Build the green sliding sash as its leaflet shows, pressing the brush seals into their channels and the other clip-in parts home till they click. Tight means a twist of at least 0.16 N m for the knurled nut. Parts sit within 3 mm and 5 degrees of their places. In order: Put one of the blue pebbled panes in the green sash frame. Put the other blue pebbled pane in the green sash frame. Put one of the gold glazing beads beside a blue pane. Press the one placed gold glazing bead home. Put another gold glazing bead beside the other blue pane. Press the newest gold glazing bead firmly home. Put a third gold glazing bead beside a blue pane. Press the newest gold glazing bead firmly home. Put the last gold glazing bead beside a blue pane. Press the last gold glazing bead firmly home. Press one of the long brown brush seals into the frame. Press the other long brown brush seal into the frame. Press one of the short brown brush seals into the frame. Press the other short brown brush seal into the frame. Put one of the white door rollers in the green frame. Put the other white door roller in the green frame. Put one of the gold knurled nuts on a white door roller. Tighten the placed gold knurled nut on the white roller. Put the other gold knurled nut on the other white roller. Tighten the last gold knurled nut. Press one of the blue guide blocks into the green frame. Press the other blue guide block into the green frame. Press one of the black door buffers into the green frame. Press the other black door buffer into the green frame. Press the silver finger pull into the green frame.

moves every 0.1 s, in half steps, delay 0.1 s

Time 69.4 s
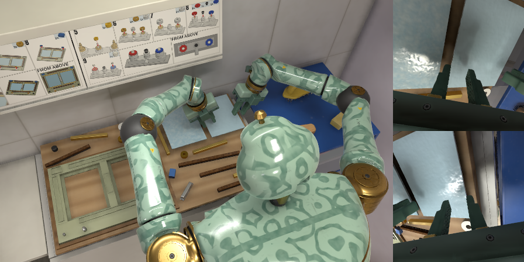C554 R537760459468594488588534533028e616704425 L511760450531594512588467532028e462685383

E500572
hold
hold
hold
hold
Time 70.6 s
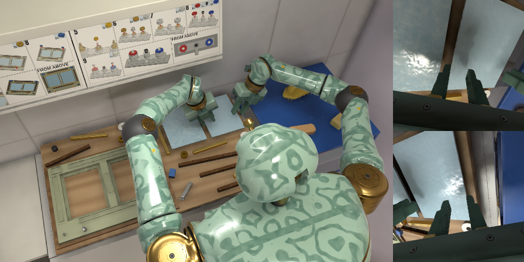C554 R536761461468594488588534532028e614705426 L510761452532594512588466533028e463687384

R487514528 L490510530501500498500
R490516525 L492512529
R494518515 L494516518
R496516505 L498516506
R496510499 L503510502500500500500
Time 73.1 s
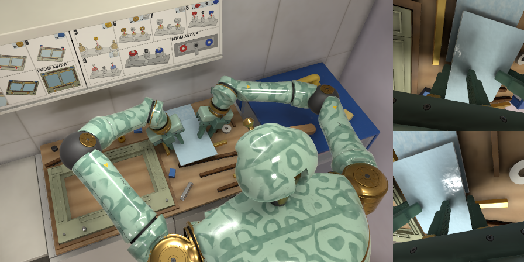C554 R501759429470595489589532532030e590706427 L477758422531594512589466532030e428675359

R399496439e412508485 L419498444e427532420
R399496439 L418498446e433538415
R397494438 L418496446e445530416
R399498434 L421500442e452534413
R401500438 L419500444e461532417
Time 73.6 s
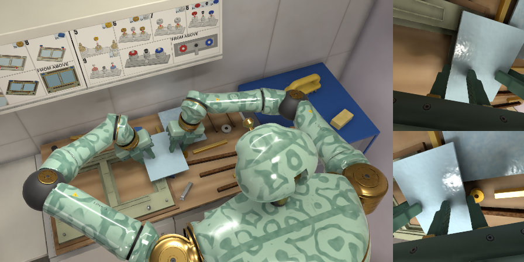C554 R477759414470595489589532532030e566706421 L453758407531594512589467532030e412683337

R400498440 L420498447e468532418
R406498442 L426500449e475532422
R422502451 L440504457e483526438
R443508463 L458510469e491518459
R466508478 L482510484e497506480
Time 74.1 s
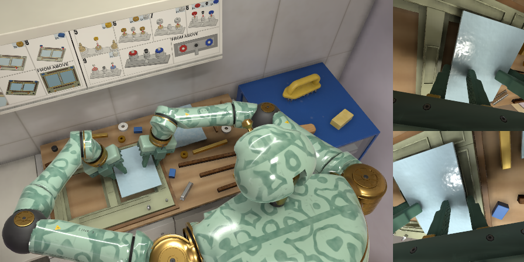C554 R458760403470595489589532532030e547707410 L434760395531594512589466532030e406689320

R484508488 L499508494e499504494
L508504499
hold
hold
hold
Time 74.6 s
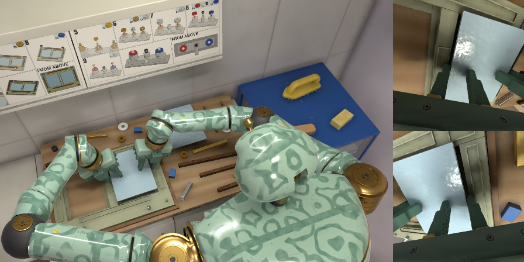C554 R456762402470595488589532532030e546707408 L432761394531594512589466532030e406690319

R496498492 L511498498
R497502493 L512502497
R496502492
R495500494 L510502500
R496498495 L508500499
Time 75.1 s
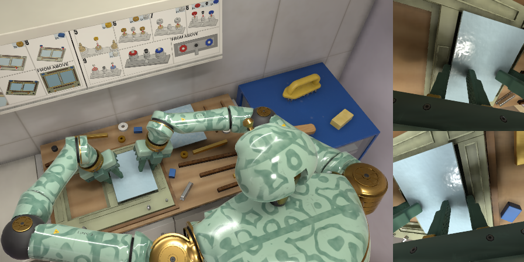C554 R457762401470595489589533532030e546708408 L433762394531594512589466532030e406690319

R498498496 L506498499
R500498497 L504496498
R501498498 L501498498
R503498500 L501498498
R504498501 L498498499
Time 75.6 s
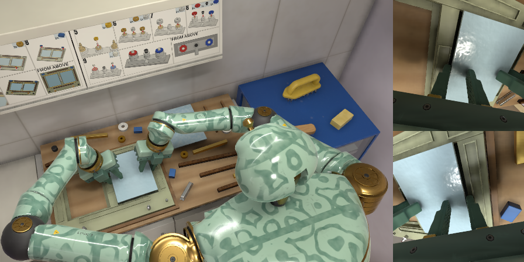C554 R457762401469594488589534532028e547708409 L433762394532594512588466532028e406690318

R504498501 L497498498
R504498501
hold
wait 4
L501496498
hold
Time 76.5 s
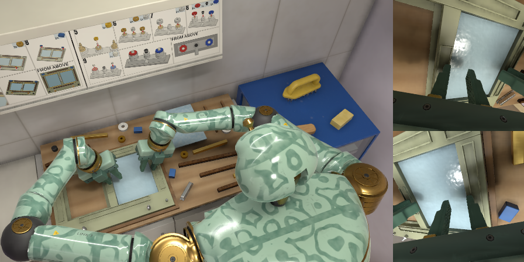C554 R458762401468594488588534532028e548708410 L432762393532594513588465532028e406690318

hold
hold
R504490501 L497490498
R508478503 L495480496
R514464505 L492464497
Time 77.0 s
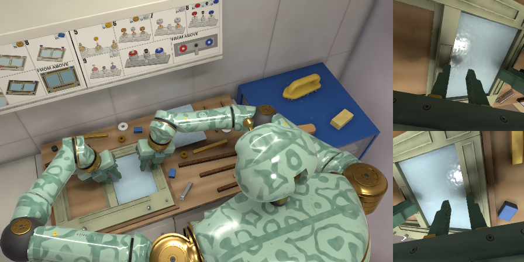C554 R458760402468594488588534532028e549707410 L431760393532594513588465532028e406690317

R522456511 L493454503
R540458529502500501500 L519456529502500501500
R558466552504500501500 L552468555504500501500
R576480572506500502500 L576482575506500502500e516476573
R583492583506500502500 L586494582506500502500
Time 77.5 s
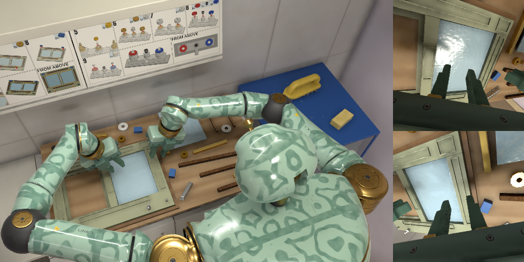C554 R470751412467594491588534533028e561702419 L440751403532594515588465531028e408685325

R584500585506500502500 L589498585506500502500
R584498585506500502500 L591498586508500503500
R585500584506500502500 L591498586508500503500
R587500585506500502500 L593500587508500503500
R583506583504500501500 L588506586507498500500
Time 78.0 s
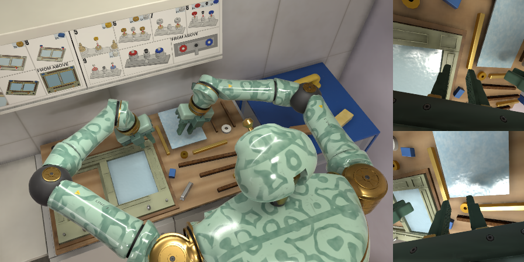C554 R493751435465593496587534535028e584702427 L463751426529594520589466529028e419683351

R573512573 L580512578
R544526544491500496500 L551524549492500497500
R515534516483500493500 L522536521484500495500
R497532500485500494500 L505534504486500495500
R492524497 L503524500494500495500
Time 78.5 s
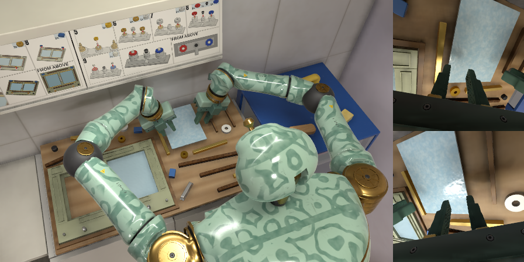C554 R502758446467594489588534532028e589705427 L475757437532594513588466532028e430688365

R498512496 L506510499
hold
L500500500
hold
R498500499
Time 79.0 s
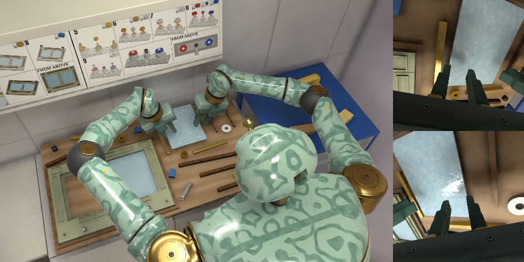C554 R502759445468594488588534532028e588706427 L475759437533594512588465532028e431690366

R496500505 L499502504
R495504511 L497504510
R492508521 L495508521
R490512527 L492512529
R490516530 L489516532
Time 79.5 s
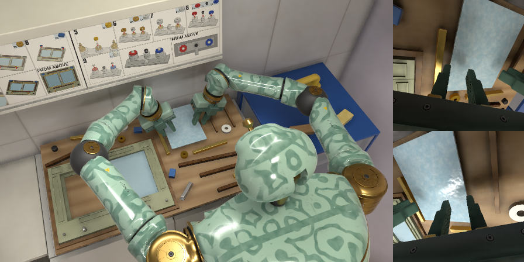C554 R500761450468594488588534532028e584706427 L474761442533594512588465532028e433692369

R490518527500500500500 L492518529502500501500
R493518517 L494518518
R495516506 L500516507
R496510499 L503508502
R492502497 L507502500
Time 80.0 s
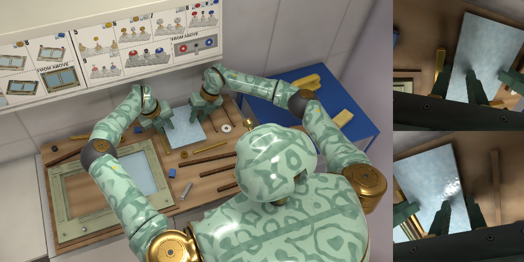C554 R498766453468594488588534532028e579709425 L473765446533594512588465532028e437695372

R491498496 L509500501
R489498495 L509498501
L509498501
hold
R493492493 L510492500
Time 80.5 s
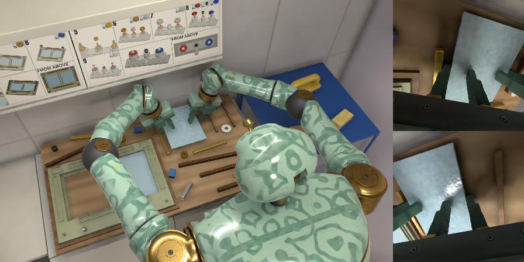C554 R497766453469594489589533532029e578708425 L473765446532594512588466532029e437695372

R494486488 L512486497
R500478473 L518478479e488478489
R506472450 L526472457
R514466429 L534466436
R518464417 L536466423
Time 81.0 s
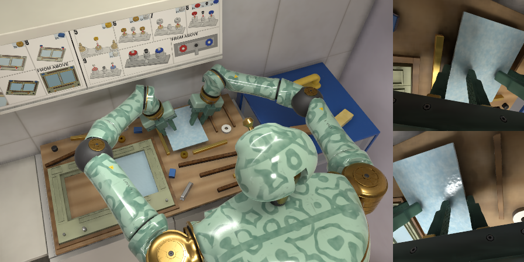C554 R500761445469594489589533532030e585706427 L476760438531594513589467532030e432689367

R516466423 L534468429
R513472435 L532472439
R507480453 L525480459
R503486468 L520486475
L515492489
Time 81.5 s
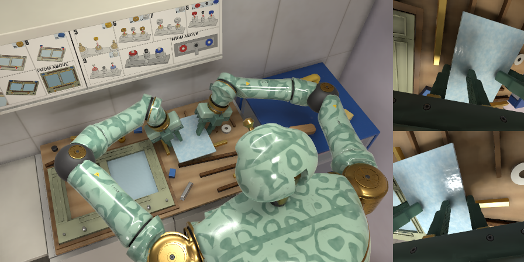C554 R505755432469595489589533532030e594703428 L481755425531594513589467532030e426683360

hold
R493496493
hold
hold
B500501501
B499502504
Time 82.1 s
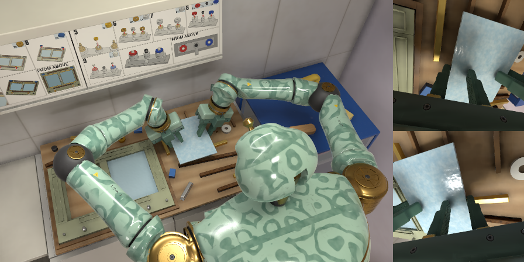C554 R505755431469595489589533532030e594703428 L481755424531594512589466532030e426683360

B498503507
B498504509
B498506511
B497507514
B497508515
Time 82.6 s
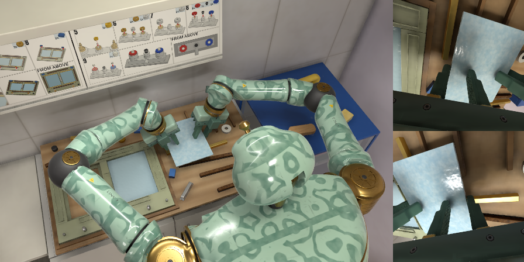C554 R500755429470594488588533534030e588703427 L476755421531594513588467535030e422683353

B497508516
L510496500 B497508517
B496508518
B496508517
R492496493 B496508516
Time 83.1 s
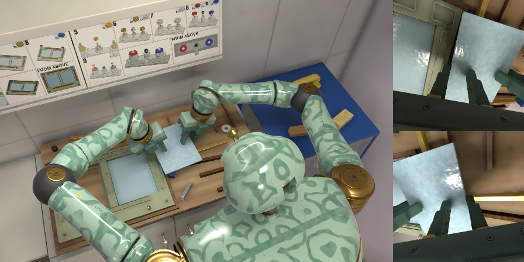C554 R489755422470594486586533540030e577703427 L466755413530594515585466540030e416683342

B497508515
B498507513
B498506511
B498504509
B498503507
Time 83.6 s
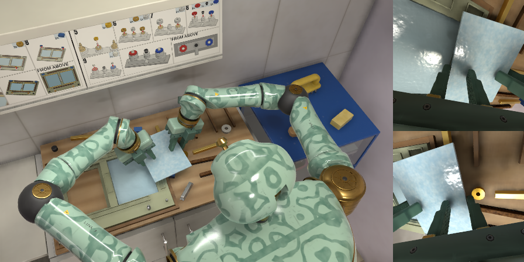C554 R480755416471595484584533544030e569703425 L458755406529594517583466544030e412683334

B499502504
B499503505
B497507515
B494514529
B492518536
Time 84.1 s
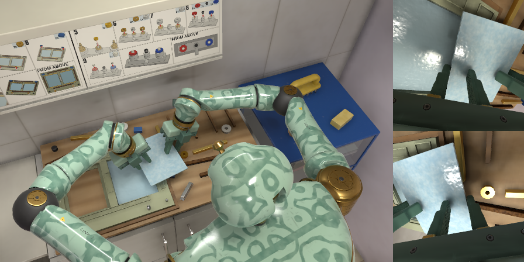C554 R475755412472594483582533547030e560703424 L453755401528594517581467548030e408683324

B494515529
hold
hold
hold
hold
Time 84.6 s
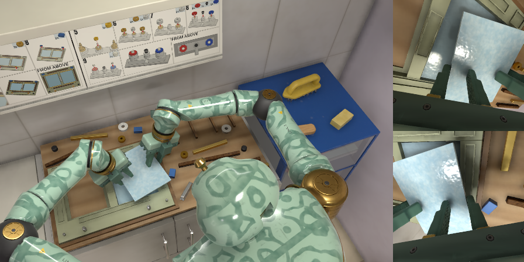C554 R465755404473594482579533552030e552703421 L443754391527594519578467553030e405683315

hold
hold
hold
hold
hold
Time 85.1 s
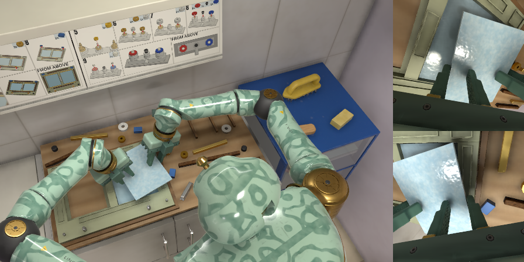C554 R464755404473594482579533552030e551703421 L443754391527594520578467553030e405683315

hold
R487498490 L501498502
R476498487498502504500 L489500499502504496500
R456500479498506504500 L469502494502506496500
R438502473498508504500 L450502490503510497500
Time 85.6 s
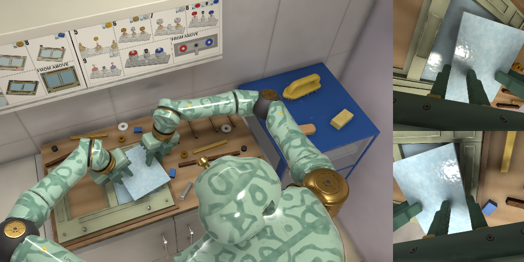C554 R462755403472594482579533551030e548703420 L440755390528594519579466551030e404684313

R418504467500510503500 L430502485503512497500
R403504462500514503500 L414504481502514499500
R394504458498516504500 L405506480500516497500
R392504458498516504500 L402508480502516496500
R393504459498514504500 L405508480503516497500
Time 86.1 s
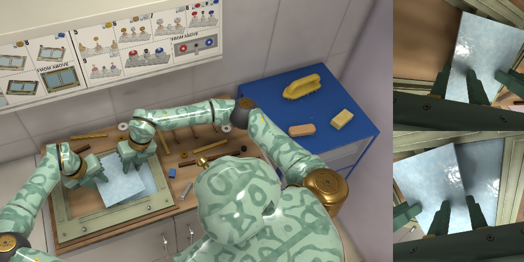C554 R440757395471595485585532542030e526704408 L417756385530594515584466542030e400688306

R398506460498514504500 L410508479503514497500
R416508466500512506500 L426510484503512497500
R437512475500510506500 L447514490502510499500
R464512486 L476512497
R486510493 L497510500
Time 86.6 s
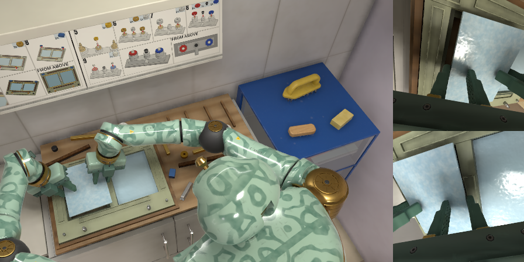C554 R420760388469594488589533532029e509705391 L396760380531594513588466532029e400691307

hold
L507500502
R496498495
hold
L508498501
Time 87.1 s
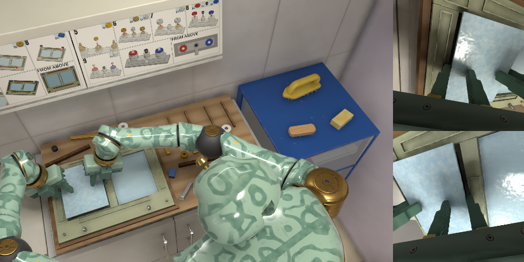C554 R420761388469594488589534532029e509706391 L395761380531594513589467532029e400692307

hold
R497498497 L508500501
R497500497 L510500502500502497500
R497502497498502501500 L510502502
R497502497
R497500497 L508500501
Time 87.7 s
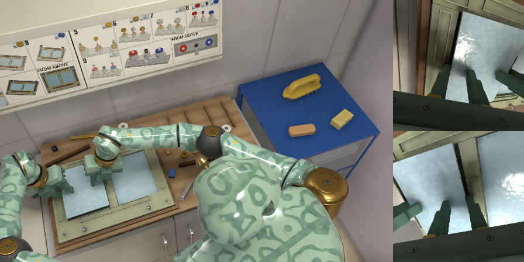C554 R420762388469594488589533531029e509706391 L395762380531594512589466532029e400692307

R500498497 L506498500
R502498499 L504498499
R502498499 L502498499
R503498500 L499498498
R506498500501500502500
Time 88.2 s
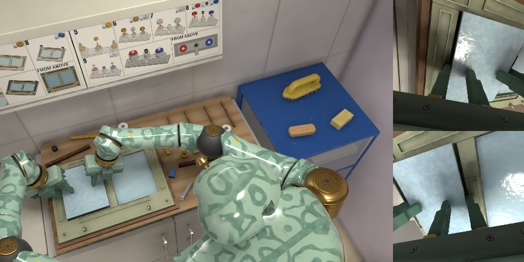C554 R420762388468594488589534531028e510707392 L395762380532594512588466532028e400692307

R506498500 L499498498
R506498500 L499498498
hold
hold
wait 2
R503490500 L495490497
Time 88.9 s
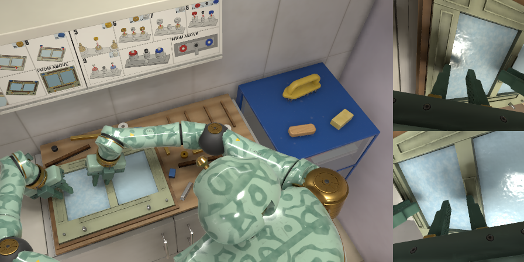C554 R421762388468594488589534531028e511707393 L395762380532594512588465532028e400693307

R508478501 L492478496
R517462504 L492460494500504500500
R528450508 L496450493500510503500
R548448514500500497500 L519452489499532508500
R572454520500500494500 L548460486497556513500
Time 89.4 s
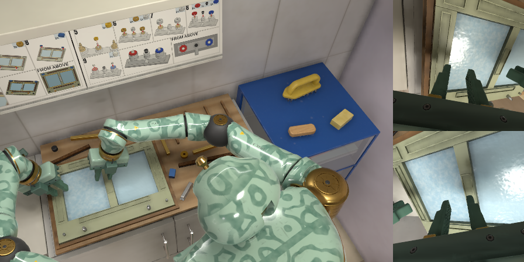C554 R427753390468594489589534531028e517701401 L395752378531595509592468522028e400687306

R594464528502500493500 L571472485500572516500e512454511
R608472532504500492500 L581480487501578517500e515454511
R614474533502500490500 L584486485503580519500e513464512
R615474531502498490500 L584486485506582516500e511468507
R615474531502498490500 L584486485507582515500
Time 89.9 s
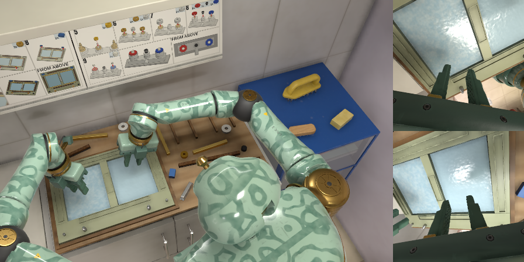C554 R454745398474596492591527532028e539695417 L415747375515599494588484455028e404677308

R615474531502500490500 L582486486512580514500
R615474531502500490500 L582486486513578512500
R615476531501500489500 L579486486513576510500
R614474530501500489500 L561490488511560507500
R612474531502500490500 L540494492507540502500
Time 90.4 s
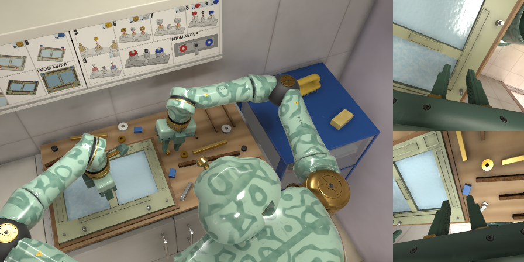C554 R484738407482598494592519533028e565689424 L435744372500600500540500409028e406670309

R612474531502498490500 L520496496503518500500
R615474531502498490500
R615474531502500490500 L502498499
R614474533502500490500
R614474533502500490500 L502500499500500500500
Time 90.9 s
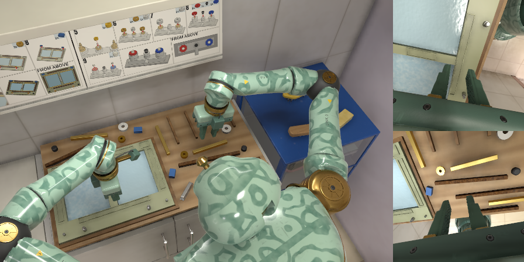C554 R513731416488599497593512534028e592684421 L438744371500600501533501406028e406670309

R615474531502500490500
R615474531502500490500
R614474533502500490500
R612474531503500487500
R607476531504500489500
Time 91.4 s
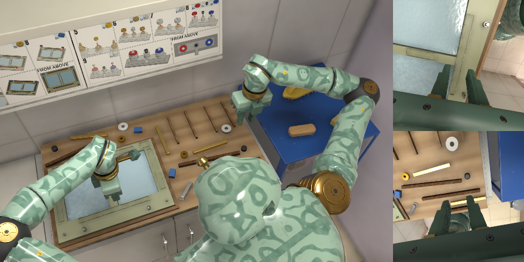C554 R543725424496600499594504534028e615684412 L438744371500600501533501406028e406670309

R583480524502500493500
R558486516500500494500
R531494508
hold
hold
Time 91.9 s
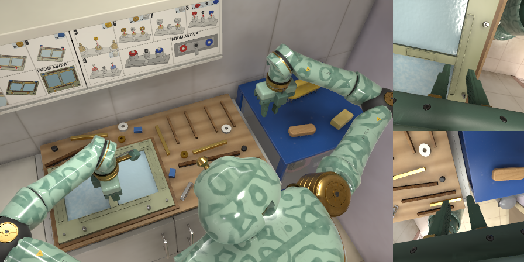C554 R556722428500600500594500534028e623686406 L438744371500600501533501406028e406670309

R500498500
B500499499
B502492489
B505478473
B507464455
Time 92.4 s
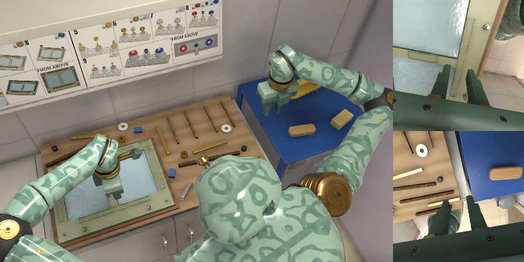C554 R562721429501600501595499531028e629686406 L442744377501600502530502404028e410670316

L508498506 B508454444
B508451440
B508455445
B507465457
B504480475
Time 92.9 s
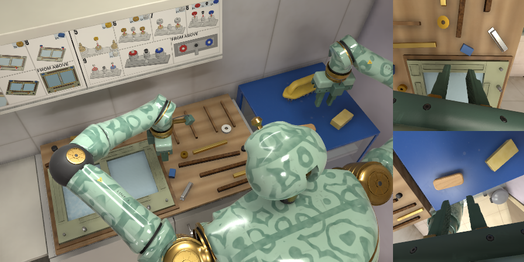C554 R607722438500600500599500512028e666686401 L479744409500600501510501401028e434670355

hold
hold
hold
hold
hold
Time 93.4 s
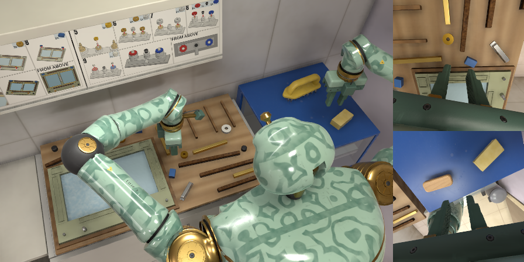C554 R609722438500600500599500510028e669686400 L481744411500600501509501400028e436670358

hold
hold
hold
hold
L482500504504500501491
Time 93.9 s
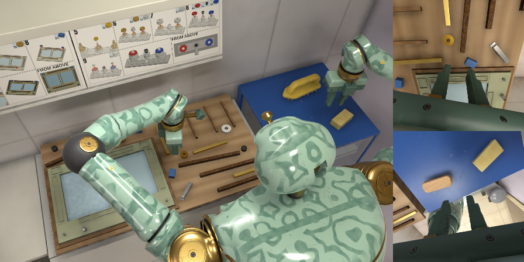C554 R609722438500600500599500510028e669686400 L481744411500600501509501400028e436670358

L459502509507500500500
L427506516513500502500
L402510523518498503500
L391510524519498504500
L386510524521498505500
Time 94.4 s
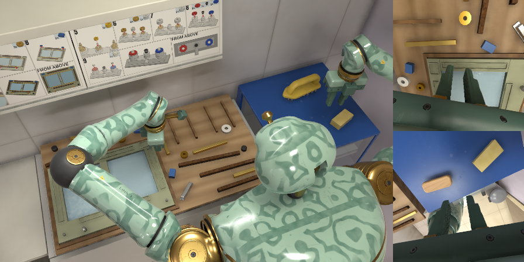C554 R609722438500600500599500510028e669686400 L461746416498599513510513401019e428673348

L385510525521500505500
L387510527521500505500
L386510528522498504500
L387510527522498504500
L387510527521498505500
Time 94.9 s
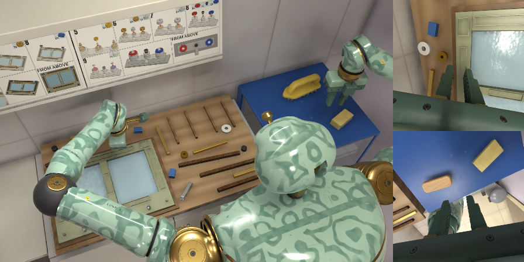C554 R609722438500600500599500510028e669686400 L431749423495595532510532406019e420681336

L387508529521498505500e490522483
L394512537519498504500
L407518546516498505500
L442532549
L474540546504500501500
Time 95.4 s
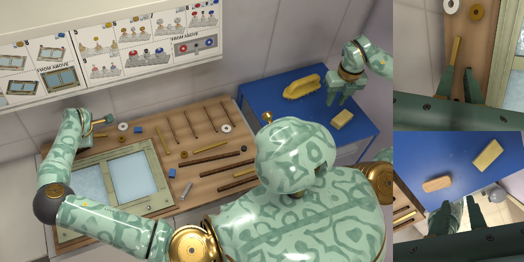C554 R609722438500600500599500510028e669686400 L406754432491589544510545411019e420688338

L494536533
L499524519
hold
hold
L502498501
